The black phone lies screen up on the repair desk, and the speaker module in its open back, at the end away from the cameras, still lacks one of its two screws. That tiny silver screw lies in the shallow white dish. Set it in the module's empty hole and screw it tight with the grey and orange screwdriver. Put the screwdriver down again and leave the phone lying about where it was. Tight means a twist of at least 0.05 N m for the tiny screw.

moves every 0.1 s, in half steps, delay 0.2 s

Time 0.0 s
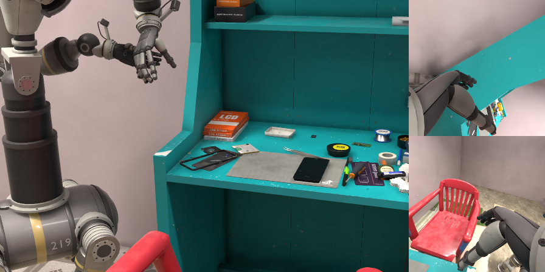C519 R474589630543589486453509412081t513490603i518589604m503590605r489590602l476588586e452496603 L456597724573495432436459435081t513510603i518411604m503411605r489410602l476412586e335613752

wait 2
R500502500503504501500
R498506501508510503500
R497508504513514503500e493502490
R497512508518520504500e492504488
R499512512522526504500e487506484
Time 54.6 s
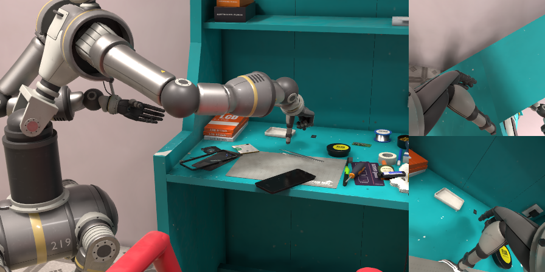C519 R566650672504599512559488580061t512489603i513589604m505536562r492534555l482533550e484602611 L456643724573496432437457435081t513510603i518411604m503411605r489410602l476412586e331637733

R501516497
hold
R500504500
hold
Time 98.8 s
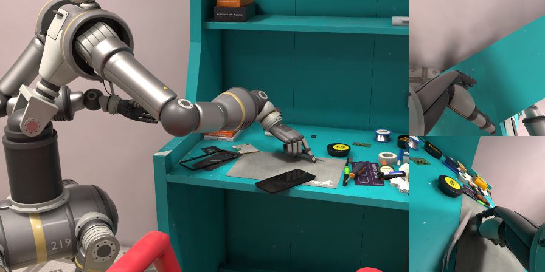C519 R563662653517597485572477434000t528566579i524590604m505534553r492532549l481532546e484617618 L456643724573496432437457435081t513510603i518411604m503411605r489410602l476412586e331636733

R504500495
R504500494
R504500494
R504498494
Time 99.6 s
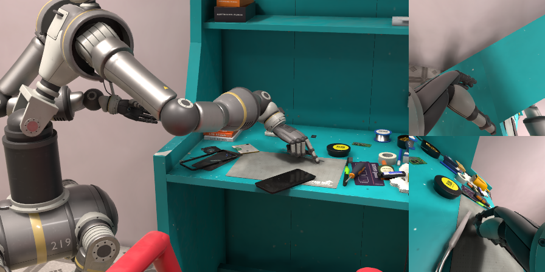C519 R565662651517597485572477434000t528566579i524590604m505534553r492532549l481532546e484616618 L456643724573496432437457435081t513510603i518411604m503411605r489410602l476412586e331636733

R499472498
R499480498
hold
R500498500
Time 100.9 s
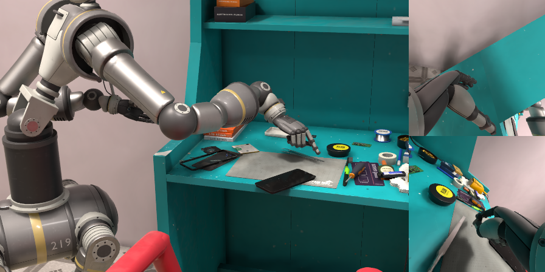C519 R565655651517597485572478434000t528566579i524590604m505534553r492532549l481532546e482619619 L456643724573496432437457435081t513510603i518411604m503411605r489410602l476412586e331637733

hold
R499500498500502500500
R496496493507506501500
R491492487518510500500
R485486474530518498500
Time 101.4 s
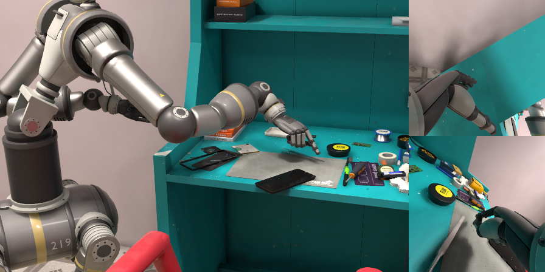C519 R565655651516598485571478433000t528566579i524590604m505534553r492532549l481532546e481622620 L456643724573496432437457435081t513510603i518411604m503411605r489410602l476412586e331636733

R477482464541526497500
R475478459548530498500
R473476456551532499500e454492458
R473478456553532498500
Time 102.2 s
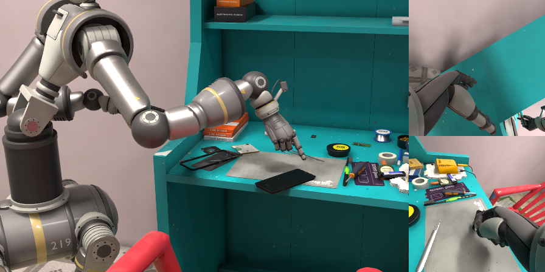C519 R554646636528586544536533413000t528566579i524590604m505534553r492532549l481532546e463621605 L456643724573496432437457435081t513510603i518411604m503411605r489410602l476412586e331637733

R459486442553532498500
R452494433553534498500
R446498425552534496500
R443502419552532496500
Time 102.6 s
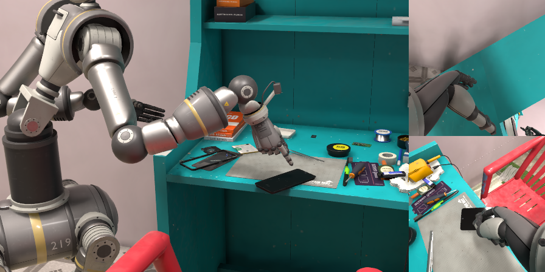C519 R547643626541566563519562424000t528566579i524590604m505534553r492532549l481532546e453629607 L456643724573496432437457435081t513510603i518411604m503411605r489410602l476412586e331637733

R440504418551532499500
R442508422551532499500
R446516429550532497500
R457534448547530496500
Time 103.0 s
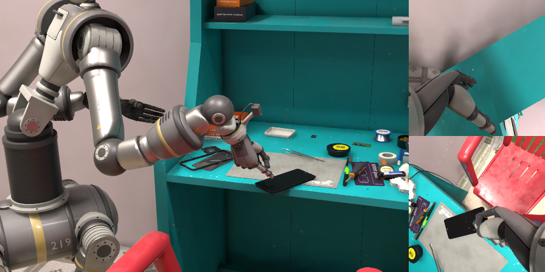C519 R535642609559537571505587451000t528566579i524590604m505534553r492532549l481532546e441639612 L456643724573496432437457435081t513510603i518411604m503411605r489410602l476412586e331637733

R469550466544526498500
R480562483539524498500
R487566493533522499500
R495554498524516499500
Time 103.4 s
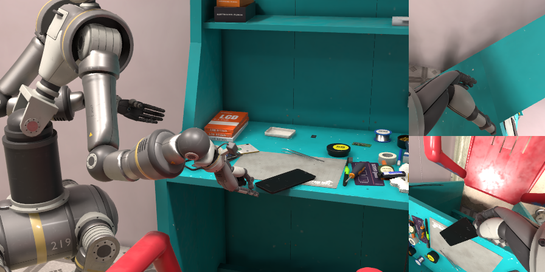C519 R527652599576509564500599487000t528566579i524590604m505534553r492532549l481532546e433648622 L456643724573496432437457435081t513510603i518411604m503411605r489410602l476412586e331636733

R497536499515510499500
R497518499
hold
R500500500500500500500
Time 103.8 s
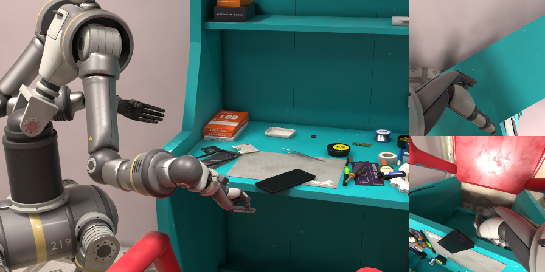C519 R526660598582500558500600500000t528566579i524590604m505534553r492532549l481532546e432652627 L456643724573496432437457435081t513510603i518411604m503411605r489410602l476412586e331636733

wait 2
Rt500494507i500502499m500499504
Rt497477520i499501500m500500520r500500501
Rt492448527i497500500m500522545r500501503l501500501
Rt489437519i497500500m500550547r500501504l501501503
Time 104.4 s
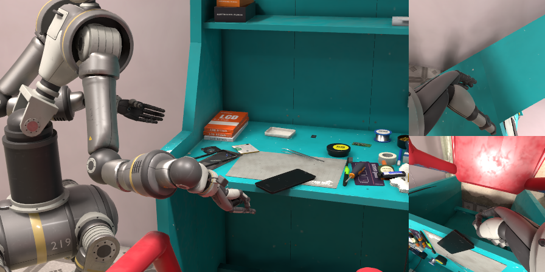C519 R526660598582500558500600500000t528563582i523589604m505533555r492532549l481532546e432652627 L456643724573496432437457435081t513510603i518411604m503411605r489410602l476412586e331636733

Rt488444506m501550532r500501504
Rt491465497m501539509r500501503l500501503
Rm501518500r500501502
hold
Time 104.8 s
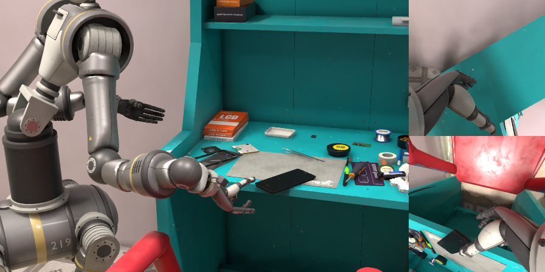C519 R526660598582500558500600500071t516500606i520589604m505577606r492533554l482532549e432652627 L456643724573496432437457435081t513510603i518411604m503411605r489410602l476412586e331636733

hold
hold
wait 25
Re488494486
Re467480465
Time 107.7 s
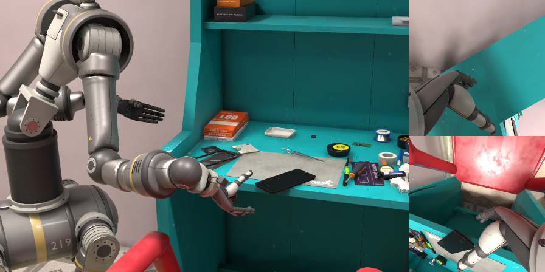C519 R526660598582500558500600500081t513489603i520589604m506589605r492534555l482533550e432652627 L456643724573496432437457435081t513510603i518411604m503411605r489410602l476412586e331636733

Re455468451
R499498498e455460447
Re460456449
Re465450448
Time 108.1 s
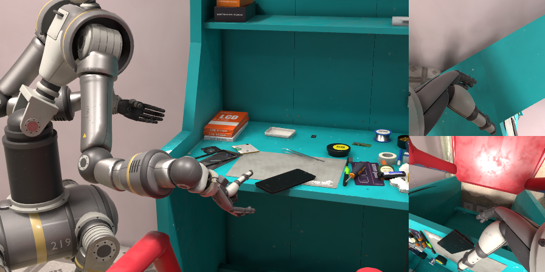C519 R526660598582500558500600500081t513489603i520589604m506589605r492534555l482533550e427648621 L456643724573496432437457435081t513510603i518411604m503411605r489410602l476412586e331637733

Re470448450
Re477444451
Re481442454
Re489442456
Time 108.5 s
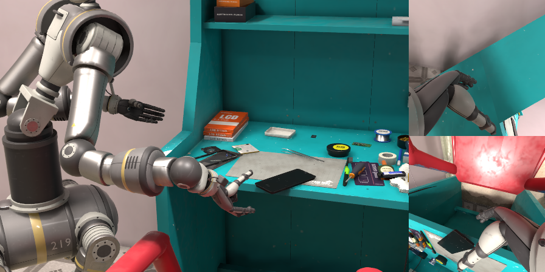C519 R526660598582500558500600500081t513489603i520589604m506589605r492534555l482533550e419637609 L456643724573496432437457435081t513510603i518411604m503411605r489410602l476412586e331637733

hold
hold
hold
hold
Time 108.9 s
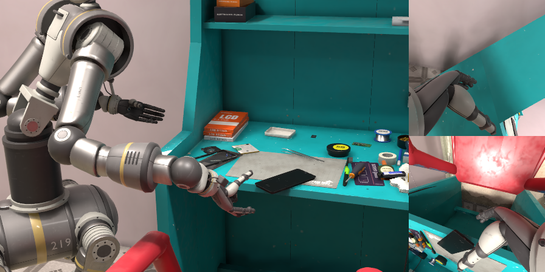C519 R526660598582500558500600500081t513489603i520589604m506589605r492534555l482533550e416627601 L456643724573496432437457435081t513510603i518411604m503411605r489410602l476412586e331637733

hold
R504500503t500507501i500494501m500497500
R507502505t500509501i500492501m500494500
R514502509t500509501i500490501m500490500
R517502511t500507500m500489500
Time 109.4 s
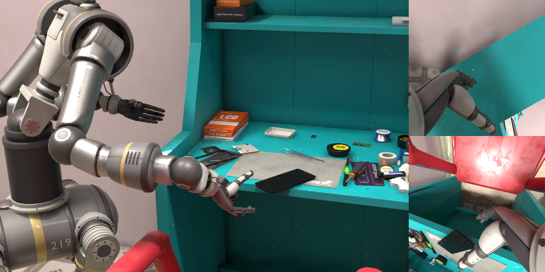C519 R526660598582500558500600500081t513492604i520586605m506588605r492534555l482533550e416627601 L456643724573496432437457435081t513510603i518411604m503411605r489410602l476412586e331637733

R520504512t500508500i500494500m500489500
R520504512t500510500i500492500m500489500
R521502514t500511500i500490500m500489500
R519502515t500511500i500489500m500489500
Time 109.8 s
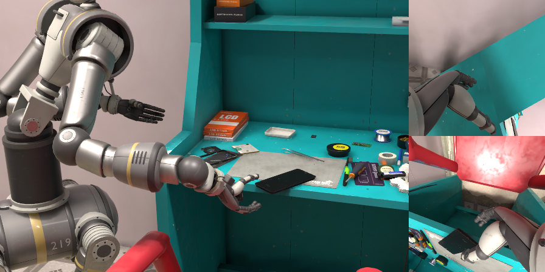C519 R530661601582500558500600500061t513503604i520576606m505575605r492534555l482533550e419627601 L456643724573496432437457435081t513510603i518411604m503411605r489410602l476412586e331637733

R518502513t500505500i500490500m500495500
R520502512t500503500i500495500m500495500
R520500512t500503500i500495500m500496500
R518500513
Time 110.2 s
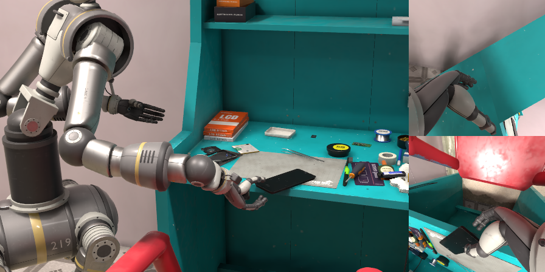C519 R534661604582500558500600500038t513513604i520564606m505564605r492534555l482533550e422628601 L456643724573496432437457435081t513510603i518411604m503411605r489410602l476412586e331637733

R514500511t500504500
R511500508t499500500i500498500
Rt500509499i499495499m500495499l500500499
Rt500501500i500500499m500499500l501500500
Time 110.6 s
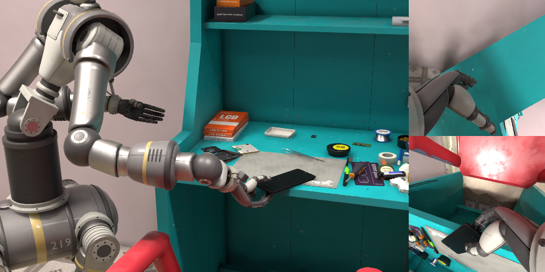C519 R538661606582500558500600500031t513516604i520560606m505560605r492534555l482533550e426628601 L456643724573496432437457435081t513510603i518411604m503411605r489410602l476412586e331637733

Rt500503500i500499500m500498500
R500500500t500498500i500503500m500502500l500500501
Rt500501500i500500501m500498500
Rt500504500i500496500m500495500
Rm500495500
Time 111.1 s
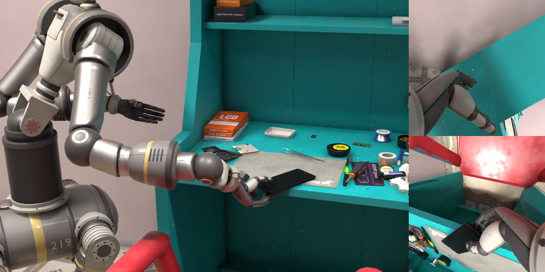C519 R538661606582500558500600500027t513519604i520559605m505559605r492534555l482533550e426628601 L456643724573496432437457435081t513510603i518411604m503411605r489410602l476412586e331637733

Rt500504500i500494500m500495500
Rt500504500i500495500m500495500
Ri500495500m500495500
Rt500503500i500494500m500495500
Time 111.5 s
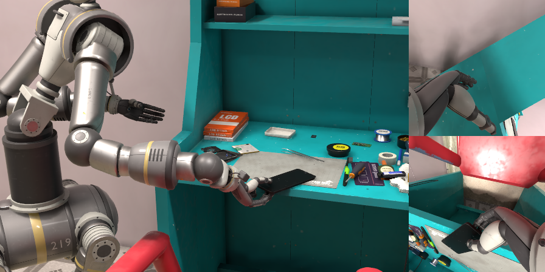C519 R538661606582500558500600500016t513524604i520553606m505552605r492534555l482533550e426628601 L456643724573496432437457435081t513510603i518411604m503411605r489410602l476412586e331637733

Rt500503500i500494500m500495500
Rt500504500i500494500m500495500
Rt500504500i500494500m500494500
Rt500504500i500495499m500500499
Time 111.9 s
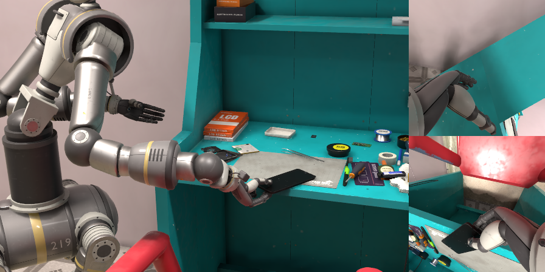C519 R538661606582500558500600500008t513527604i520548606m505547606r492534555l482533550e426628601 L456643724573496432437457435081t513510603i518411604m503411605r489410602l476412586e331637733

Rt500503499i499497499m500498499
Rt501514495i498494497m499494496r500500499l500500498
Rt503524489i497489494m499488493r500500497l501500498
Rt504530485i496484492m498485491
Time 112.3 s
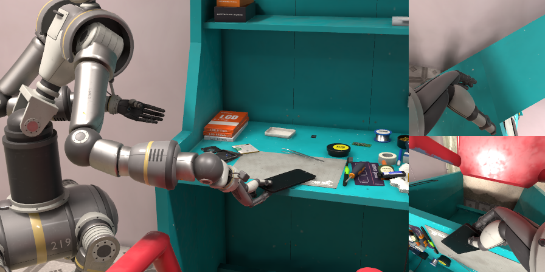C519 R538661606582500558500600500004t513528605i520545606m506546605r492534555l482533550e426628601 L456643724573496432437457435081t513510603i518411604m503411605r489410602l476412586e331637733

Rl501501498
Rm496485492r500500498l501500498
Rt504529485i496484492r500500498
R500496500r500500498l500500498
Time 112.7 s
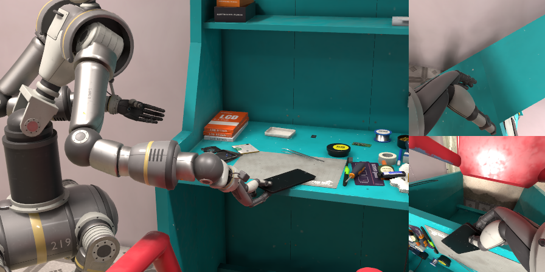C519 R538661606582500558500600500001t513531604i519544605m507544605r492534552l483533548e426628601 L456643724573496432437457435081t513510603i518411604m503411605r489410602l476412586e331637733

R500490500r499500498l500500498
R500480500499500498500i495485493r499500498e495486491
R500472500495500496500r500500498l500500498
R500466500483500489500r500501498
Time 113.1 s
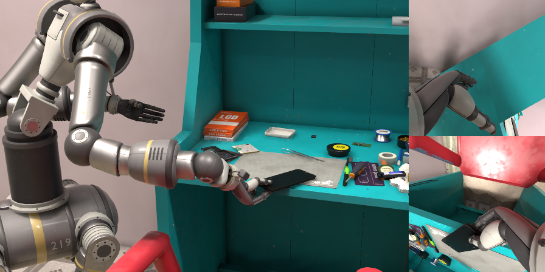C519 R538659606582500558500600499001t513530604i521543605m506544605r492533550l482533545e425627600 L456643724573496432437457435081t513510603i518411604m503411605r489410602l476412586e331636733

R500466500469500480500t504530484l500501499
R500470500455500469500l500501499
R499474498446500460500r500501499
R500476500441500459500t505530484l500501499
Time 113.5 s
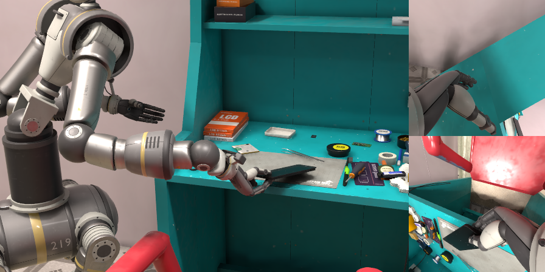C519 R538653606582501558511598483001t513530604i521543605m506544605r492534548l482534544e423625599 L456643724573496432437457435081t513510603i518411604m503411605r489410602l476412586e331636733

R500476500438500458500r500501499
R500478500438498458500r499501500
R500480500438498458500
R500482500439498459500
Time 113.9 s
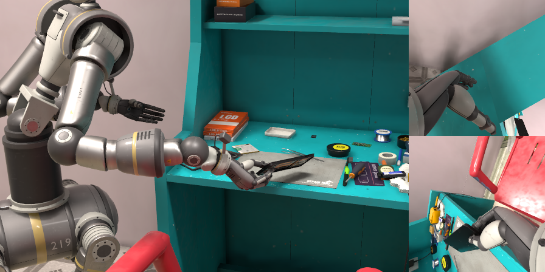C519 R538648606582502558539572443001t513530604i521543605m506544605r492535547l482535543e415627602 L456643724573496432437457435081t513510603i518411604m503411605r489410602l476412586e331637733

R500486500439498459500r500501500
R500488500437498460500
R498492501437498460500
R500494500437496460500
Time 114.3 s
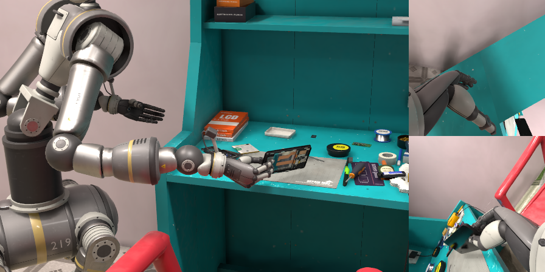C519 R538644606581506558556517419001t513530604i521544605m506544605r491536547l482535543e412635608 L456643724573496432437457435081t513510603i518411604m503411605r489410602l476412586e331636733

R500498500438494462500i495485492
R500500500438492462500
R500502500437492460500i495484492e526504498
R501506502435492461500t505529485
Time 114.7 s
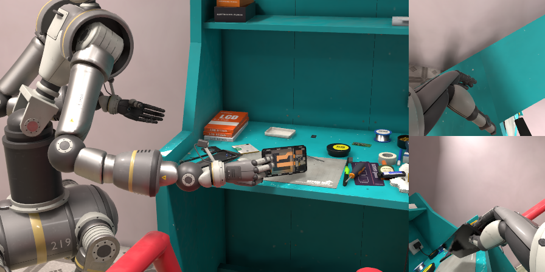C519 R538644606581510558557462427001t513531604i519544605m506544605r491536547l482535543e415634607 L456643724573496432437457435081t513510603i518411604m503411605r489410602l476412586e331636733

R501510502436490463500
R500510500437488465500
R500512500437488465500
R500512500438486467500
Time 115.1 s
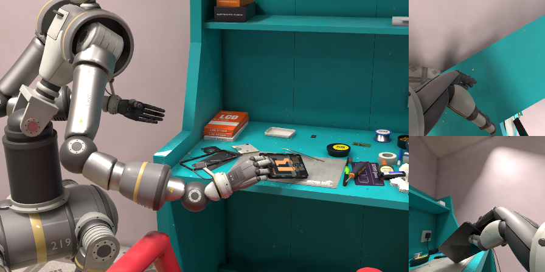C519 R538645606581515557546423456001t514531604i520545606m506544605r491536547l482535543e420635607 L456643724573496432437457435081t513510603i518411604m503411605r489410602l476412586e331637733

R500516500439486468500
R500518500451488474500
R501522502466492482500t504528485
R501526502479496490500
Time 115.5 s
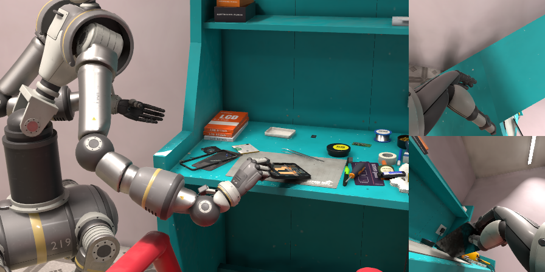C519 R538649606579522556527404501001t514531604i520545606m506544605r491536547l482535543e431633605 L456643724573496432437457435081t513510603i518411604m503411605r489410602l476412586e331636733

R500528500491498496500
R500530500t504529485
R501530502
R501526502
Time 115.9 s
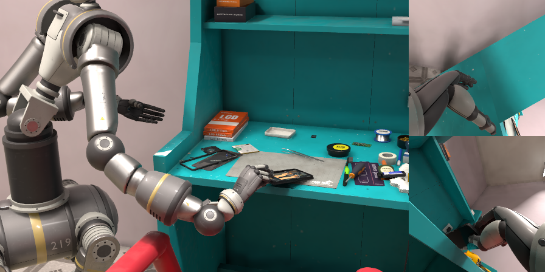C519 R538656606579524556519403514001t513530604i520544605m506544605r491536547l482535543e439634607 L456643724573496432437457435081t513510603i518411604m503411605r489410602l476412586e331636733

R502520499t504530484i496485492
R502514499i496485493
R502510499i496486493m498487492
R500506500
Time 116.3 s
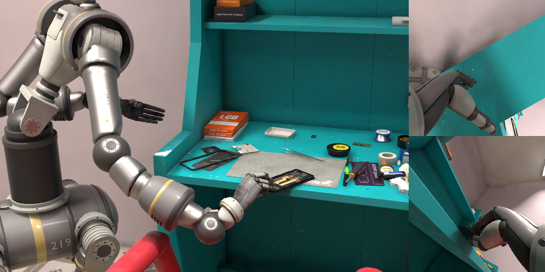C519 R538660606579523556519403513002t513529604i520543605m506544605r491536547l482535543e441636609 L456643724573496432437457435081t513510603i518411604m503411605r489410602l476412586e331637733

hold
hold
Rt502521491i496491496m499491495
Rt500505498i499498499m500498499
Rt500499500i500501500m499500500
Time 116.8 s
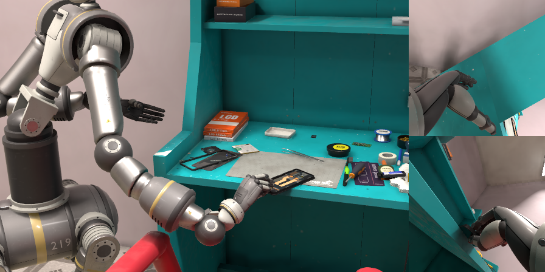C519 R538660606579523556519403513002t514529604i522543605m506543605r491536547l482535543e442636609 L456643724573496432437457435081t513510603i518411604m503411605r489410602l476412586e331637733

Rm499501500
Rt499500500i500501500
Rm500501500
Rt500497500i500503500m500504500
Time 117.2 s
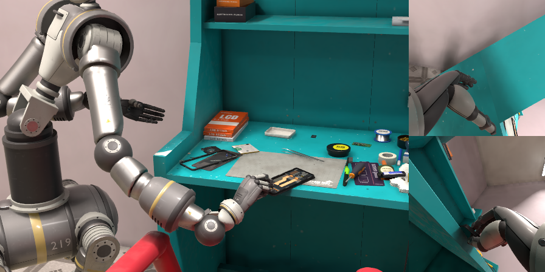C519 R538661606579524556520403514006t514527604i522546606m506545605r491536547l482535543e442636609 L456643724573496432437457435081t513510603i518411604m503411605r489410602l476412586e331637733

Rt500494500i500509499m499510500r500498502l500500502
Rt500492500i499514499m499514500r500499502l500499503
Rt499495500i499511499m499510500r500498505l500498505
Rt499499500i498505500m500504500r500500504
Ri499500501r500499503l500500503
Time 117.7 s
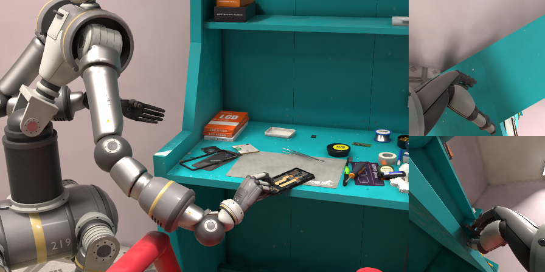C519 R538661606579524556520403514019t513522604i522553605m506554605r491535549l482534544e442636609 L456643724573496432437457435081t513510603i518411604m503411605r489410602l476412586e331637733

Ri499499501r500500502l501500501
Rr500500502l501500501
Rr500500502l501500501
Rl500500501
Rr500500501l500500501
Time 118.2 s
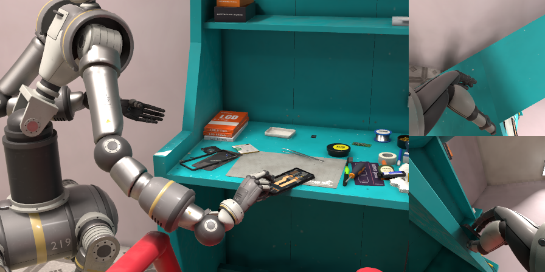C519 R538661606579524556520403514024t513521605i520558605m506558605r492534555l482533549e442636609 L456643724573496432437457435081t513510603i518411604m503411605r489410602l476412586e331637733

R499500498r500500501
R494500496
R486500491
R479498486
R475496481
R474492480
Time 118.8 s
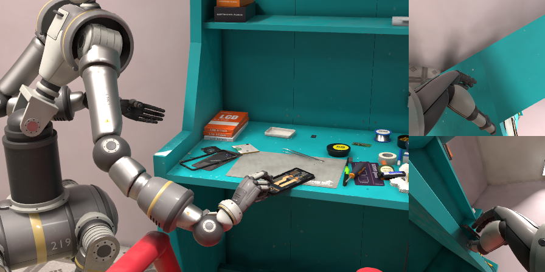C519 R536661605579524556520403514024t513521605i520558605m506558605r492534555l482533550e440635608 L456643724573496432437457435081t513510603i518411604m503411605r489410602l476412586e331637733

R475488481
R480488488
R487492493
R495496496
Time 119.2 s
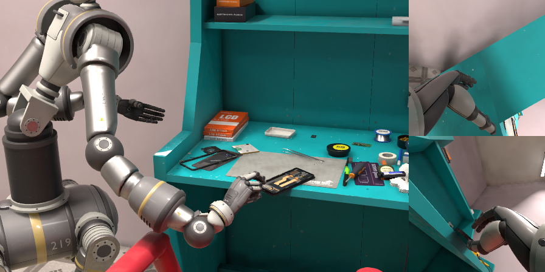C519 R531659601579524556520403514024t513521605i520558605m506558605r492534555l482533550e436634606 L456643724573496432437457435081t513510603i518411604m503411605r489410602l476412586e331637733

hold
hold
R501494502503504505500t500499500i500501500
R501486502505510513500t500498500i500502500m500502500
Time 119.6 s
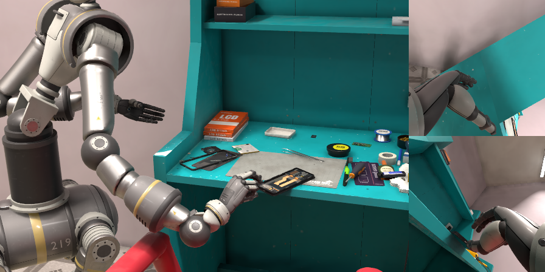C519 R530658600579524556520403514024t513521605i520558605m506558605r492534555l482533550e434633605 L456643724573496432437457435081t513510603i518411604m503411605r489410602l476412586e331637733

R498476501509516522500t500495500i500505500m500505500
R499470503513520529500t500499500i500501500m500502500
R502466504514524531500t500496500i500503500m500504500
R502466504513524529500t500494500i500505500m500505500
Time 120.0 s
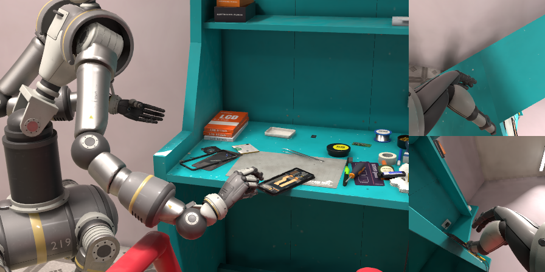C519 R530655600580530552530405508028t512519605i520560605m506560605r492534555l482533550e427631603 L456643724573496432437457435081t513510603i518411604m503411605r489410602l476412586e331637733

R501474502512518523500t500490500i500509500m500509500
R500484500508512516500t500489500i500511500m500511500
R502492499505506509500t500491500i500509500
hold
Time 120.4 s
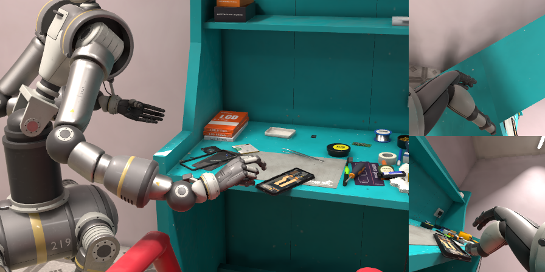C519 R530649601580542542549413493040t512513605i520566606m506566605r492534555l482533550e414626601 L456643724573496432437457435081t513510603i518411604m503411605r489410602l476412586e331637733

R500500500
hold
R500500500501502502500t500498500i500502500m500502500
R503500501504508507500t500498500m500503500
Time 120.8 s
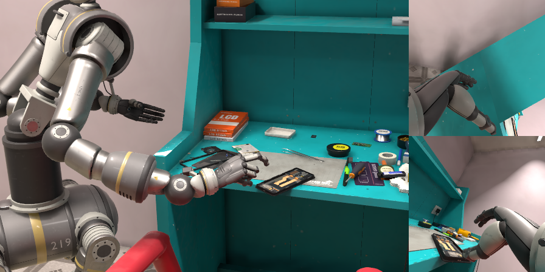C519 R530648601580545541553416490057t512504605i520574606m506574605r492534555l482533550e413624600 L456643724573496432437457435081t513510603i518411604m503411605r489410602l476412586e331637733

R504500503506514517500
R507500505513520529500t500496500i500504500m500504500
R510500506517528538500t500498500i500502500m500502500
R511502508519532542500t500495500i500505500m500505501
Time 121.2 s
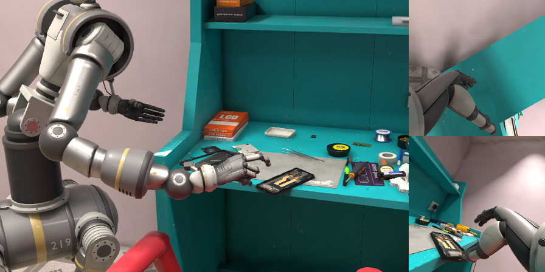C519 R531648601578550537559421482061t512503605i520576606m506577605r492534555l482533550e411624600 L456643724573496432437457435081t513510603i518411604m503411605r489410602l476412586e331637733

R510502506519532542500t500498500i500502500m500502500
R512502505519532542500t500495500i500505500m500505500
R513502504519532542500t500498500i500502500m499502500
R514504506517532543500t500495500i500505500m499505500e538486483
